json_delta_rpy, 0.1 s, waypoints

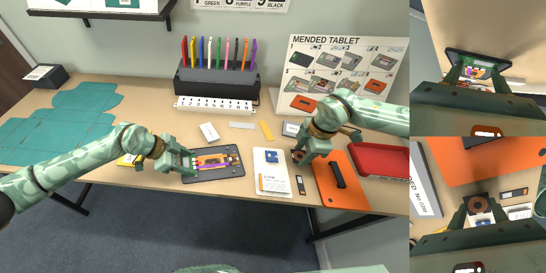R 444 -347 41, 1 0 -100, -98 18 -1, 53. L 455 24 22, 5 -66 -75, 100 7 0, 64. Base. Head -4 52. Camera 152 -6 536, 62 -5 -78, -7 -100 0

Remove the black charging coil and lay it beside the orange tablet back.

{"right": {"position": {"x": 0.4, "y": -7.0, "z": -23.8}, "rotation": {"roll": -0.1, "pitch": 0.0, "yaw": 1.5}, "grip": 0.39}, "left": {"position": {"x": -0.6, "y": 0.8, "z": -12.3}, "rotation": {"roll": 1.0, "pitch": 0.0, "yaw": -0.1}}, "base": {"forward": 0.2, "left": 0.6, "turn_left": 0.0}, "head": {"pan": 1.0, "tilt": 0.0}}
